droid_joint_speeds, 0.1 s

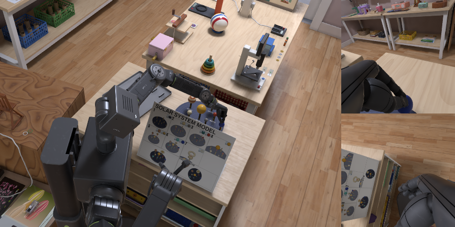R joints -14 119 60 134 -32 67 -62, 270 -85 458, -30 83 -47, 54 -26 -80, 81, tips 13 -10 103, 18 89 104, 3 90 105, -11 90 102, -24 88 86. L joints 85 73 -115 69 130 -19 5, 569 510 88, 22 -43 -87, -90 -44 0, 0, tips 12 -33 105, 14 -42 105, 6 -37 62, -8 -33 55, -18 -33 50. Torso joints 714. Base. Camera 207 -700 1444, 5 67 -74, 99 4 10

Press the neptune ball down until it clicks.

[-0.02, 0.03, 0.00, -0.02, 0.00, -0.01, -0.01, 0.00, 0.000, 0.000, 0.000, 0.000, 0.000, 0.000, 0.000, 0.000, 0.000, 0.000, 0.000, 0.000, 0.000, 0.000, 0.000, -0.16, -0.05, 0.11, -0.08, 0.12, 0.01, -0.14, 1.00, -0.003, -0.018, -0.009, 0.000, 0.000, 0.000, 0.000, 0.000, 0.000, 0.000, 0.000, 0.000, 0.000, 0.000, 0.000, -0.001, 0.000, 0.000, 0.00]
